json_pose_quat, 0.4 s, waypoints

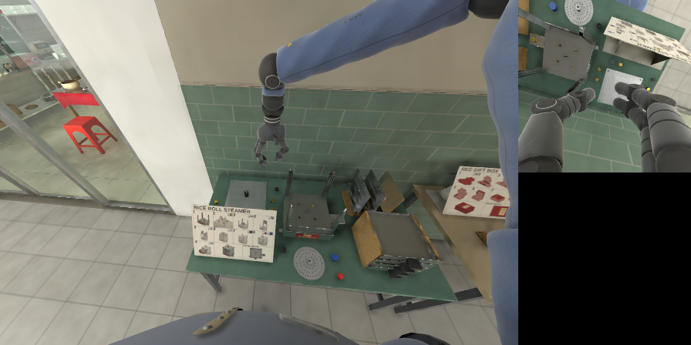R 717 10 477, -1 -1 -100, -24 97 -1, 31, tips 0 -28 176, 15 26 178, -15 26 178. Base. Camera 139 3 979, 70 7 -72, 10 -100 0
{"arm": {"position": [0.717, 0.010, 0.477], "rotation": [0.006, 0.119, -0.993, 0.005], "gripper": 0.031, "thumb": [0.000, -0.028, 0.176], "index": [0.015, 0.026, 0.178], "middle": [-0.015, 0.026, 0.178]}, "base": [0.000, 0.000, 0.000]}

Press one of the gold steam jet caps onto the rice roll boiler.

{"arm": {"position": [0.734, 0.075, 0.401], "rotation": [0.003, 0.169, -0.986, 0.000], "gripper": 0.032, "thumb": [0.000, -0.029, 0.177], "index": [0.015, 0.027, 0.178], "middle": [-0.015, 0.027, 0.178]}}
